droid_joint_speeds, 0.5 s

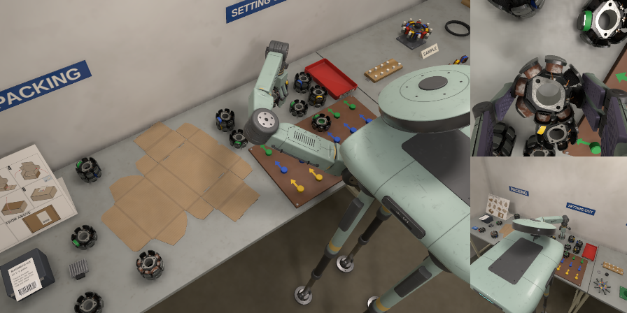R joints -50 110 85 101 70 91 19, 719 -21 101, 0 0 -100, -94 -34 0, 81. Torso joints 566. Base. Camera -111 720 1225, 48 -32 -82, -55 -83 0

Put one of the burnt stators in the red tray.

[0.56, 0.06, 0.12, -0.28, -0.04, -0.02, -0.48, 0.40, 0.000, 0.000, 0.000, 0.000]
